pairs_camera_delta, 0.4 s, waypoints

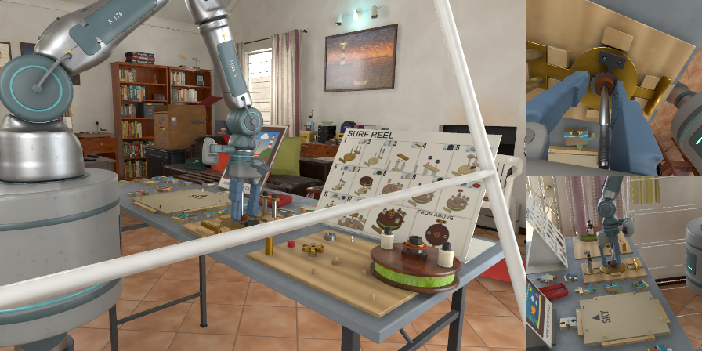R -69 105 1020, -8 99 10, -75 0 -66, 40. Base. Camera 1111, 1 -99 -16

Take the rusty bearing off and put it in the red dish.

position x=+1 y=+3 z=+2 rotation rx=+0.1 ry=+0.0 rz=-0.2 | base forward=+0 left=+0 turn_left=+0.0
